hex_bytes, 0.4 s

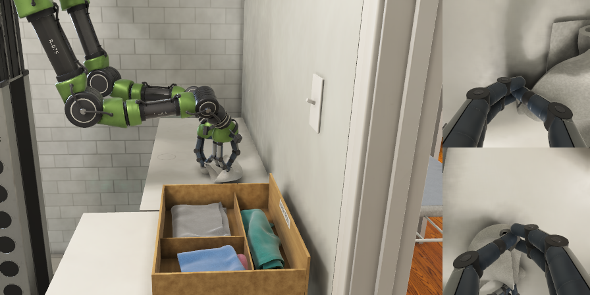R 22 528 1362, 3 100 2, -81 4 -59, 0, tips 0 -7 143, 12 1 146, -12 2 146. L -48 578 1524, -11 97 -20, 92 2 -39, 0, tips 0 2 144, 12 3 144, -12 -4 147. Base. Camera 602, 0 32 95, 100 -1 0

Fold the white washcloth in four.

800800800800800800FFF8008008008008008008008008007CC7AA6DE7CC899815FFF800800800800800800800800800800800800
